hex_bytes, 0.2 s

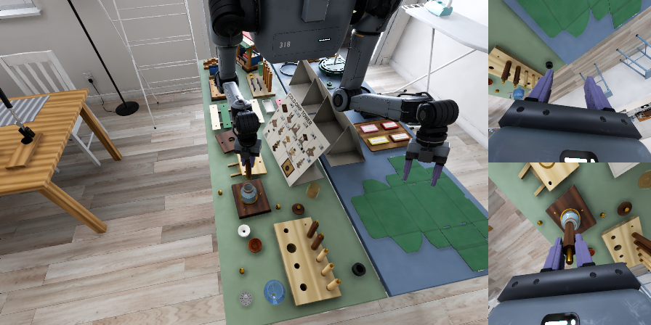R -7 705 563, 0 100 0, 97 0 -23, 24. L 534 605 406, 9 91 -41, 79 -32 -53, 60. Base. Camera 974, -3 78 62, 100 3 0

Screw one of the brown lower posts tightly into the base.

89964D89580B7FF8A1FFF8008008008008008005BD800800800
